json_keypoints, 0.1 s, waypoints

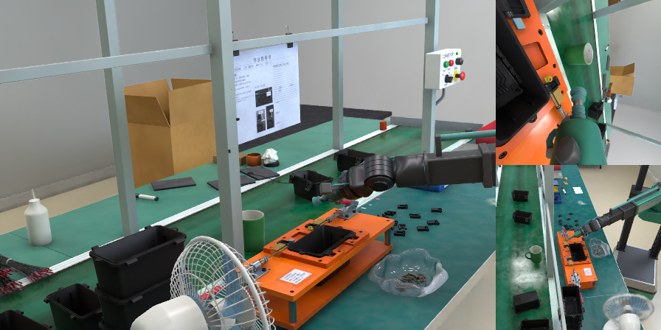R 632 -561 169, 40 -77 -50, 23 -44 87, 40. Camera 1320 589 643, -39 -88 -27, -91 42 -5
{"arm": {"points": [583.5, -469.1, 228.8, 624.6, -548.0, 142.8, 638.5, -574.5, 194.8]}}

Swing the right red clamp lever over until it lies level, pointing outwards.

{"arm": {"points": [535.1, -492.5, 228.7, 575.7, -570.4, 141.6, 589.7, -597.7, 193.2]}}
